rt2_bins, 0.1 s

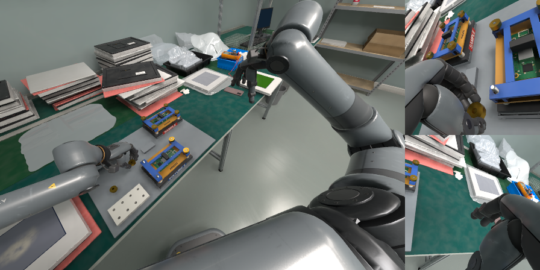R 504 -291 335, 0 0 -100, 100 0 0, 96, tips 17 -13 122, 29 106 123, 6 107 125, -18 107 121. L 485 180 97, -1 1 -100, -88 47 2, 20, tips 17 -29 123, 25 -66 124, 6 -64 124, -13 -41 57. Base. Camera 124 -22 596, 63 -19 -75, -29 -96 0

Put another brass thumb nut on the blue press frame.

0 128 128 128 128 128 128 0 128 128 128 128 128 128 128 128 128 128 128 128 127 122 134 128 128 159 242 128 128 128 128 128 128 128 128 128 128 127 127 128 128 128
